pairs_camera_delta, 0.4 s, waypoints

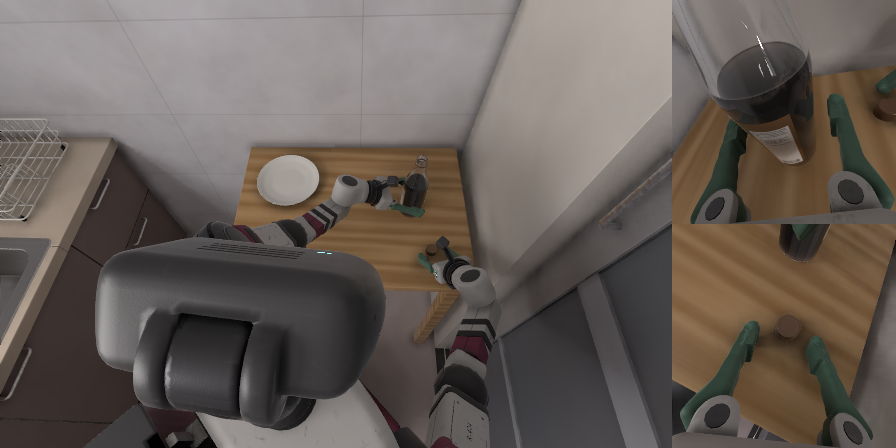R 272 88 978, -15 -23 96, 97 -24 9, 60. L 223 -79 1022, 94 6 35, 14 85 -51, 100. Camera 919, -5 -51 -86

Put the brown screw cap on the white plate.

R: position x=+2 y=-1 z=-48 rotation rx=+3.9 ry=+0.5 rz=+1.2 | L: position x=-71 y=+4 z=-29 rotation rx=-0.2 ry=-0.7 rz=+1.9
